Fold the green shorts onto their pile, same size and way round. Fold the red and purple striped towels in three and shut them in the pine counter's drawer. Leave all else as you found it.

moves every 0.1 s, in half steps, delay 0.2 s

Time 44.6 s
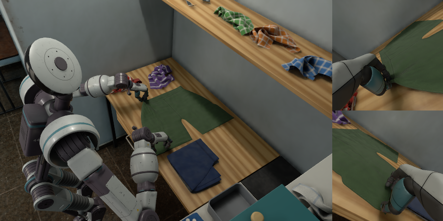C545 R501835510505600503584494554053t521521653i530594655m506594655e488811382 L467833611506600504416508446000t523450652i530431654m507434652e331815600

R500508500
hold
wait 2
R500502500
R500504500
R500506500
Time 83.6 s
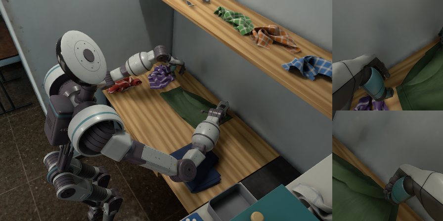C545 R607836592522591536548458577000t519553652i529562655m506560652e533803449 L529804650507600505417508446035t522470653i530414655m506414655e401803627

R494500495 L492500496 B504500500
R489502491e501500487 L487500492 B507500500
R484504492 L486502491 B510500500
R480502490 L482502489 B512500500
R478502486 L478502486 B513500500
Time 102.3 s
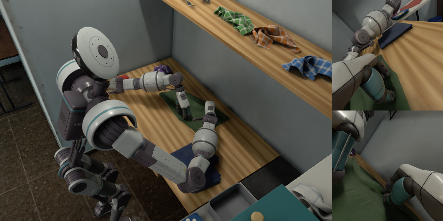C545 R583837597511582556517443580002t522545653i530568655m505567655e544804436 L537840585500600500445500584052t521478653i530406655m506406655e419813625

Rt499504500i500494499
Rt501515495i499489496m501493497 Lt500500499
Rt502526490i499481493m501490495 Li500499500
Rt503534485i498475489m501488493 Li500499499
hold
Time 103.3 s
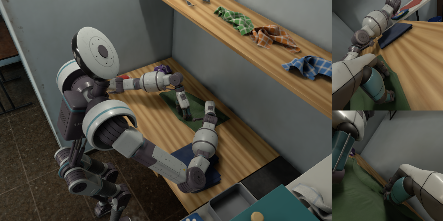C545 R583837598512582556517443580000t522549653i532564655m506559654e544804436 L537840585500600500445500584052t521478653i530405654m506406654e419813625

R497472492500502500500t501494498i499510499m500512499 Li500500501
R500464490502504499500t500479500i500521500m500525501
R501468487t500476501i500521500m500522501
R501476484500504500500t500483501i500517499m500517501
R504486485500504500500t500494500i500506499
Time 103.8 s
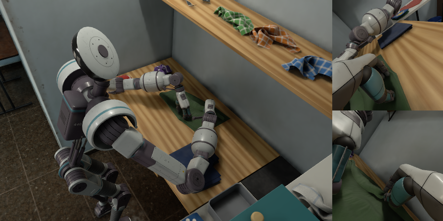C545 R582832596513582556518443580009t522543652i530573655m506572653e542805435 L537840585500600500445500584052t522478653i530406655m506405654e419813625

R507496482502504499500
R514496478502506499500
R516500471503506500500 Li501500500
R521500467503506500500
R527500466502506499500
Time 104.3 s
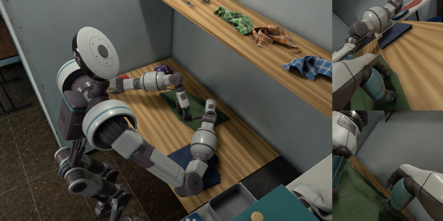C545 R584828591516581556521442579042t521527653i530589654m506589654e540807431 L537840585500600500445500584052t522478653i530406655m506405654e419813625

R527502466502506499500
R530500466502508499500
R528498470502508499500 Lm501500500
R521502475503506500500 Lt500500499
R517500480504506499500
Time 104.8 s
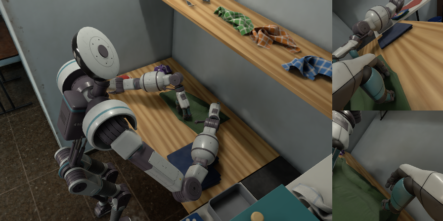C545 R591828582520580557526440576042t521527653i530589654m506589654e538807423 L537840585500600500445500584052t522478653i530406655m506405654e419813625

R514502485502506499500 Lm499500500
R504512492 Li500500499
R502518499500502500500 Lt500500501
R500524500
R500522500
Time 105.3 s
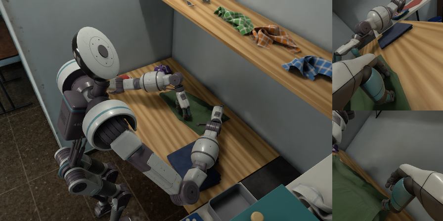C545 R595828577523579557529439573042t521527653i530589654m506589654e535808420 L537840585500600500445500584052t521478652i530406655m506406654e419813625

R500516500
Li499500501
hold
hold
R495490506497492500500t500503500i500497500m500497500
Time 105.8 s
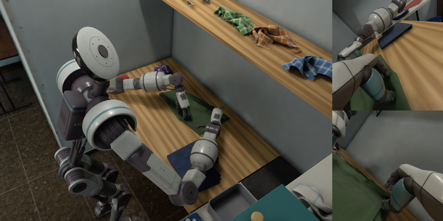C545 R595833577523579557530439573042t521527653i530589654m506589654e534810421 L537840585500600500445500584052t521478653i530406654m506406654e419813625

R491480511496486501500t500505500i500496500m500496500
R491468514494478502500i500496500m500496500
R485468516492472503500t500504500i500496500m500496500e571402503 Li501499500m501500500
R486470518491472501500i500496500m500496500
R476484522490472503500t500503500i500496500m500496500
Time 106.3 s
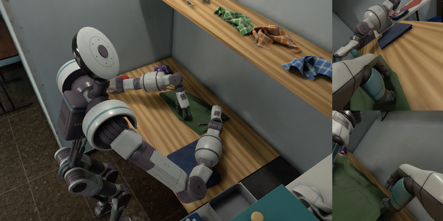C545 R593828580516581557520441578033t521531653i529585654m506585654e543799420 L537840585500600500445500584052t521478653i529406655m506406654e419813625

R474490526494478502500t500503500i500496500m500496500
R469496532497482502500t500503500i500496500m500496500
R464502536498484501500t500503500i500496500m500496500 Lm500500501
R464498539498484501500t500503500i500496500m500496500e504508536
R461502541497484500500t500503500i500496500m500495500e505506538
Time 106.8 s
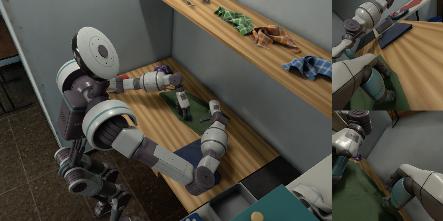C545 R585825586503584554504446584023t521535653i529578654m506578654e552788426 L537840585500600500445500584052t521478653i530406655m506406654e419813625

R457500543497484500500t500504500i500496500m500495500e503508542 Lt500500499
R457504543498484501500t500504500i500495500m500495500e502512543 Lm499499500
R460502544498484501500t500504500i500495500m500495500
R461504541497486500500t500504500i500495500m500495500 Lt500501500
R464502539497486500500t500504500i500495500m500495500
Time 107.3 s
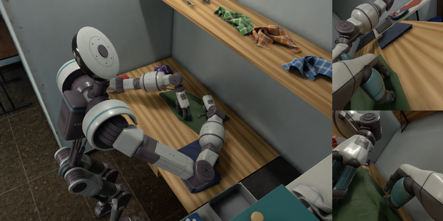C545 R574826597495585552491448585011t522540653i529572655m506571654e553790437 L537840585500600500445500584052t521478653i530406655m506406655e419813625

R469504532498484501500t500504500i500495500m500496500
R472504530500484500500t500504500
R482506523497486500500t499504500
R486508518497486500500t499504500 Lt501500501m500499500
R494516509498490501500t500504500
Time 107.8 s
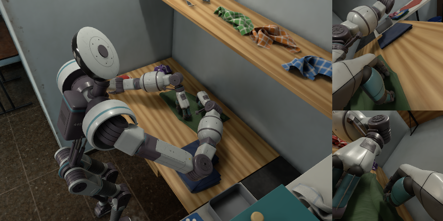C545 R564827607488586550479449583000t522546653i529565655m506565654e552794448 L537840585500600500445500584052t521479653i530406655m505406655e419813625

R497526502500494500500t500502499i500497499m500499499
R500530500500496500500t501511496i500491497m500496498 Lm501500500
R500528500t502514495i500489496m500495498e495508506
R501518502t501506498i500495498m500498500
Rt501501500i500498499m500501501
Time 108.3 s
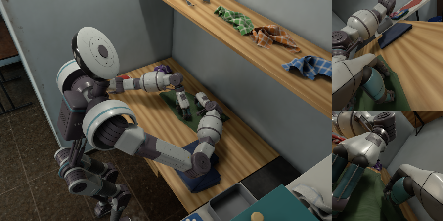C545 R563832608484586548473450582000t521550652i530564655m506562653e550797454 L537840585500600500445500584052t521478653i530406655m506406654e419813625

Ri500499500
Rt500501499
R502502499i500498499 Li499500500
R499508498 Lm499500500
R499514498t501502500i499498499
R497518500
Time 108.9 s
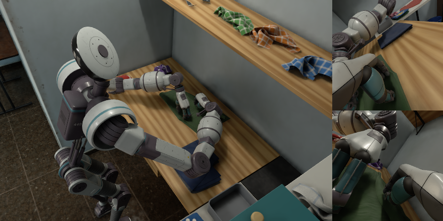C545 R563834608485586548473450582000t521549652i530564655m506563654e550797454 L537840585500600500445500584052t522478654i530406655m506406654e419813625

R497518500t502513497i499490497m500497499 Lt500500499
R499512498t503523491i499483493m501493497 Li501499501
Rt504528488i499479491m501492496
Rm501492496
Rm500493496 Lt500500501m501499501
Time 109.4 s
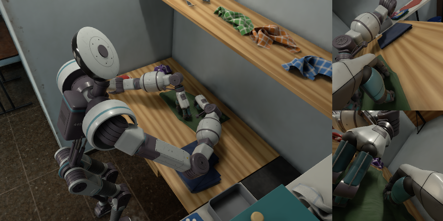C545 R562837608485586548473450582000t520551652i529563655m506561653e549799454 L537840585500600500445500584052t521478653i529406655m505406654e419813625

hold
Li500499500
Rt504526488i498479490
R500502503 Li500499499
hold
R500502500
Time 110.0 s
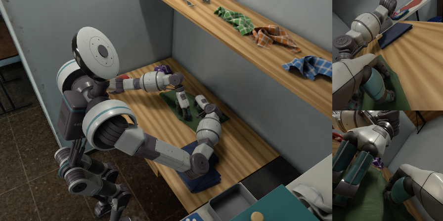C545 R562837608485587548473450582000t520553652i530563655m506559653e549799454 L537840585500600500445500584052t521478654i530406655m506406655e419813625

hold
R500502500 Lm500499500
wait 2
R501502502 Lm499500500
R508502507500502500500 Li501500501
R515502514500504500500
R519500516500504500500
R517500517500504500500 Lt500500499
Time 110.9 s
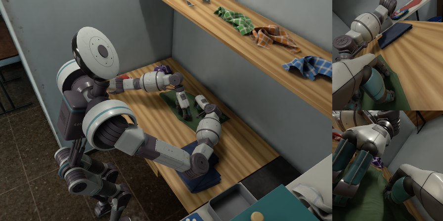C545 R563838608485586548473450582000t521553652i530563655m506559652e549799454 L537840585500600500445500584052t521478654i530406654m505406654e419813625

R518500514 Lm501499500
R518500514500504500500
R518500514
R518502514500504500500 Li500499500
R516500515500504500500
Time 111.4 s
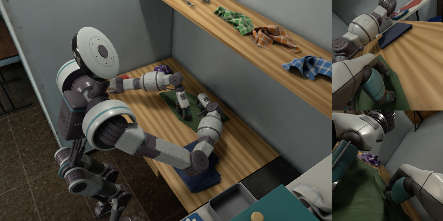C545 R568837612486586548476450583000t520553652i530563655m506559652e549799459 L537840585500600500445500584052t521478653i530406655m506405654e419813625

R517502517499504498500 Lt501500501i499500500
R517500517499504498500
R518500514500504500500
R518500514502504499500
R516500515502504499500 Li500500499m499500500
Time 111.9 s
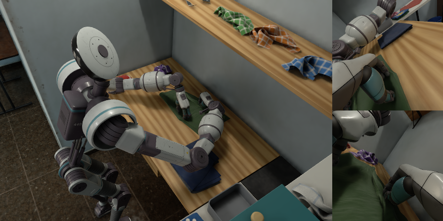C545 R572837616488587548479450584000t520553652i530563655m506559652e549798464 L537840585500600500445500584052t521478653i530406655m506405654e419813625

R516502515500504500500
R519502516500504500500
R517502517500504500500
R517502517500504500500t503521491i499485493m500497498
R517504517500504500500t502515494i499489495m500499499 L498504501i501500501m501500501
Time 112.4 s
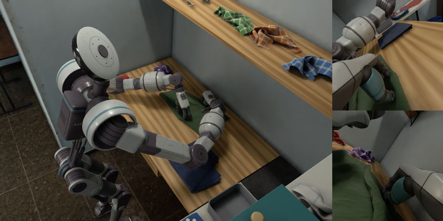C545 R577838621490587549482450585000t520553652i530563655m506559652e549798469 L537840585500600500445500584052t521478653i529406654m505406654e419813625

R517502517500504500500t502512495
R517502517500504500500t503521491i497483493m501495498
R516502515499504498500t504525489i497480491m501493497
R516504515499504498500t503525488i496482491m501495497
R517504517500504500500t502514493i495492495m500499498
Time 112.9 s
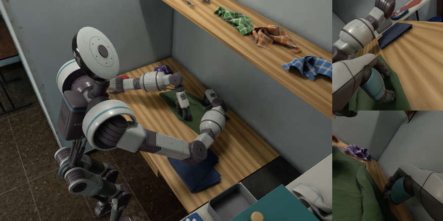C545 R582838625491586549485450585000t521553652i533563655m506560653e548797475 L537840585500600500445500584052t521478653i530406655m506406655e419813625

R517504517500504500500t501509496i497494497m500500499
R516502515502504499500t501502499i498497499m499502501
R510500510t500495501i500501500m499504502 Lt500501500m500500499
Lt500501499
hold
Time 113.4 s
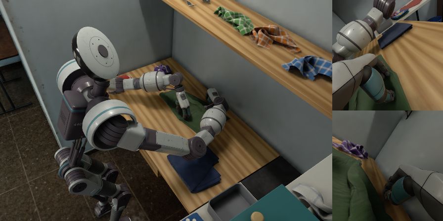C545 R587839630493586550487450586000t520554651i532564655m506561653e547797481 L537840585500600500445500584052t522478653i530406655m506406655e419813625

Li500500499
Rm500499500 Li499500500
R500498500t500497501i501502501m500501501 Lm499500501
R497490500t500484502i502515503m500515502 L500504500t500499500i500501500
R496480498t500468502i500527502m500531502 Lt501494500i500504500m500502500
R496472498503500500500t501463501i500535500m501533500 Lt501489499i500507499m500503499
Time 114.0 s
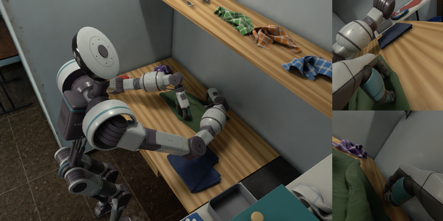C545 R587838630493586550488450585000t519550651i532565655m505565655e547797481 L537840585500600500445500584052t521479652i529406655m506406654e419813625

R493468498504498502500t501468499i498523498m501521498 Lt501492500i500505500
R490470497504498502500t502478498i498515498m501513498 Lt500496500m500502500
R489468498506498501500t501493499m500507499 Lt500500501
R488472497t500503500 Lm500502501
R486478495504500502500t500507501i499501500 Lt500501500
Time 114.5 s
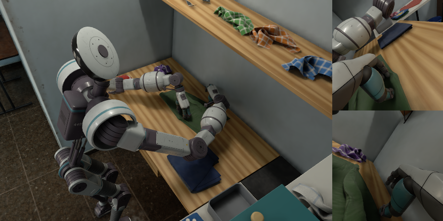C545 R585831630493585552487448584075t521506653i531602655m506601655e548795478 L537840585500600500445500584041t522471652i529410654m505408653e419813625

R486484495504500502500
R484490495503498500500
R481490494503498500500e504500485
R478494494503498500500e503500480
R472494493
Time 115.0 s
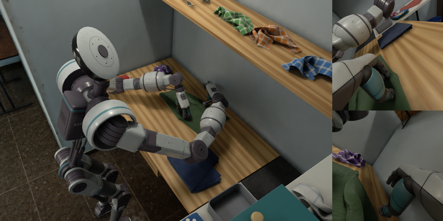C545 R581825628492583555487445582075t521510653i530606655m505606654e549796474 L537840585500600500445500584041t522472653i529411654m505410654e419813625

R469494491501498502500
R466494488503498500500
R463496487
R460496489503498500500
R462496488
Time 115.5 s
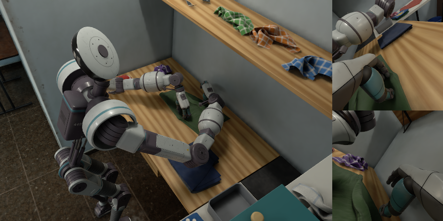C545 R574823626491582556486443581075t521511653i530606655m505606654e549797468 L537840585500600500445500584041t522472653i529411654m505410654e419813625

R462496488501498502500
R462496488502498503500e501502477
R465498489
R467498489503500500500
R470496492503498500500
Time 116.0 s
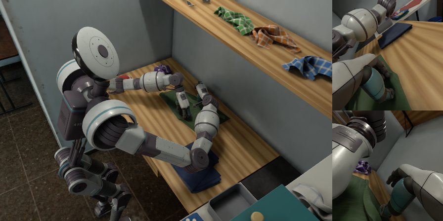C545 R563822623490581558486441580075t521511653i530606655m505606654e549798461 L537840585500600500445500584041t522472653i529411654m505410654e419813625

R475498493503498500500
R482500493
R486502495 Lt500501501
R493502498503498500500
R497508500
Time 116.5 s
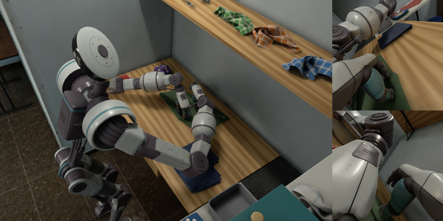C545 R555821620489580559485440578075t521511653i530606655m505606654e549799457 L537840585500600500445500584041t522472653i529411654m505410654e419813625

R498516501
R500526500 Lm500501500
R500536500
R500538500
R500530500
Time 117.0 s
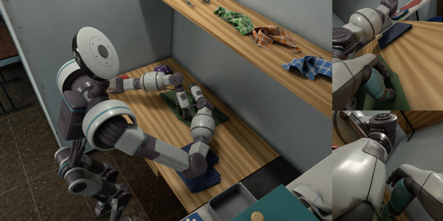C545 R554824620488579560485439577075t521511653i530606655m505606654e547802456 L537840585500600500445500584041t522472653i529411654m505410654e419813625

R500522500e496504501
R501510502
R501502502
hold
hold
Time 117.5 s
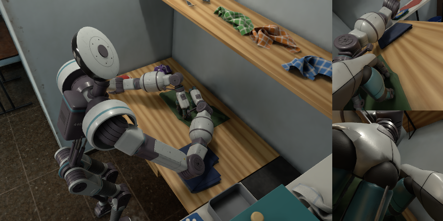C545 R554831620488579560485438577075t521511653i530606655m505606654e544805457 L537840585500600500445500584041t522472653i529411654m505410654e419812625

hold
R501502502
hold
R500502503
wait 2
R500504500
hold
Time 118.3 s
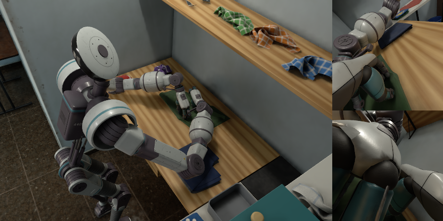C545 R554831620488579560485439577075t521511653i530606655m505606654e544805457 L537840585500600500445500584041t522472653i529411654m505410654e419812625

hold
R500502503t500499500
hold
hold
R501504502
Rt500498500
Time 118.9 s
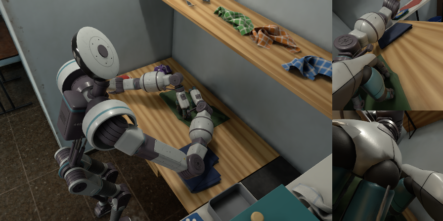C545 R554832620488579560485439578074t521511653i530606655m505606654e544805457 L537840585500600500445500584041t522472653i529411654m505410654e419812625

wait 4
R504502505
R510502507
R516504508t499498500
R518504507500500500500
R518502507
R519502509t496498500
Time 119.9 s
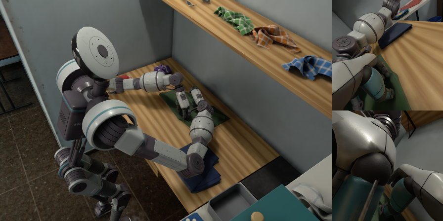C545 R556832621488579560485439578075t524511653i530606655m505606654e544805459 L537840585500600500445500584041t521472653i529411654m505410654e419812625

R519502509
R519502509t496498500
R518502507t496498500
R518502507
R519502509
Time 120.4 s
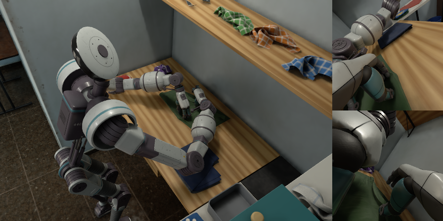C545 R561831623488579560485439578075t522510654i530606655m505606654e544805462 L537840585500600500445500584041t521472653i529411654m505410654e419812625

R519502509
R513502508t496499499 Lt501500500
hold
hold
hold
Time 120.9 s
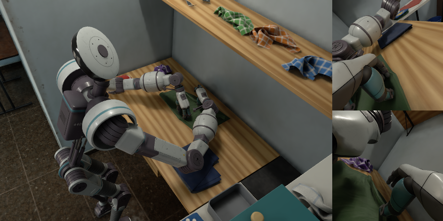C545 R564831625488579560485439578075t521510653i530606655m505606654e544805465 L537840585500600500445500584041t521473653i529411654m505410654e419812625

hold
R508502504
R513502511t499499500
R515502514
R515502514
R515502514
R513502515
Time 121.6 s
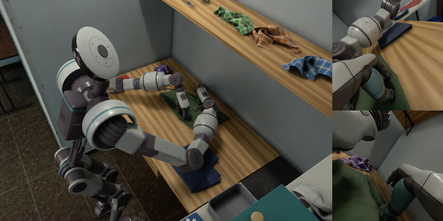C545 R566831626488579560485439578075t521510653i530606655m505606654e543805468 L537840585500600500445500584041t521473653i529411654m505411654e419812625

R515504514
R515504514t499500500
R515504514
R512504513
R509504509
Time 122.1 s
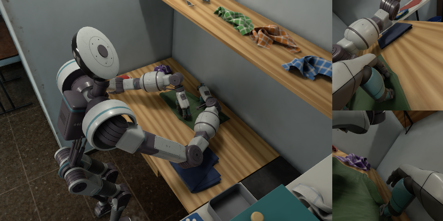C545 R570831630488579560485439578075t522510653i530606655m505606654e543804473 L537840585500600500445500584041t521473653i529411654m505411654e419812625

R505502504t497499500
Rt496499500
hold
R502504503
R509504509t495499500
R513504515
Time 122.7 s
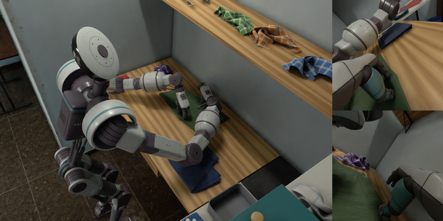C545 R572831631488579560485439578075t523511653i530606655m505606654e543804475 L537840585500600500445500584041t520473653i529411654m505411654e419812625

R516504518t495499500
R514504519
R515504517e501492522
R515504517 Lt501500500
R515504517t499499500
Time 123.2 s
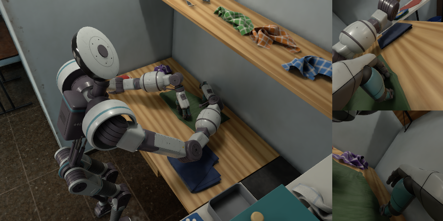C545 R575832635488579560485439578074t519511653i530606655m505606654e542803480 L537840585500600500445500584041t520472653i529411654m505411654e419812625

R513502518t501499500
R515502517
R513502515t502500500
R510502510
Rt502500500
